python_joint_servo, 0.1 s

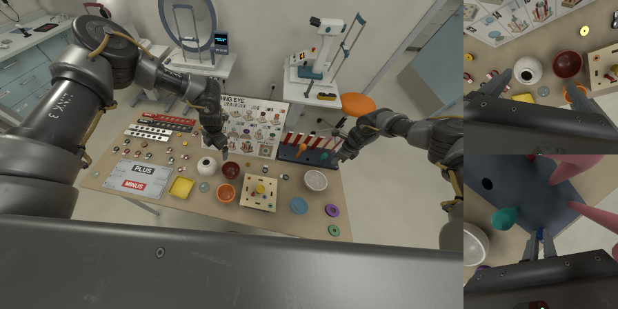R joints 79 42 -120 57 -54 12 63, 562 -492 900, 0 0 -100, 75 -66 0, 11. L joints 99 8 -127 95 -54 6 134, 515 105 1007, 0 0 -100, -67 -75 -1, 110. Torso joints 901. Base. Camera 120 5 1583, 54 4 -84, 7 -100 0
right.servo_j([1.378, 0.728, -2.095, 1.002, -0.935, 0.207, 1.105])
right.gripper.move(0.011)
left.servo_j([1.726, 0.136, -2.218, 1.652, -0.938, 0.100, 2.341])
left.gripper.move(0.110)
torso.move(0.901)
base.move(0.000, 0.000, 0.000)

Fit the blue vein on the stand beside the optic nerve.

right.servo_j([1.432, 0.761, -2.082, 1.072, -0.984, 0.186, 1.117])
right.gripper.move(0.007)
left.servo_j([1.726, 0.137, -2.218, 1.655, -0.938, 0.099, 2.342])
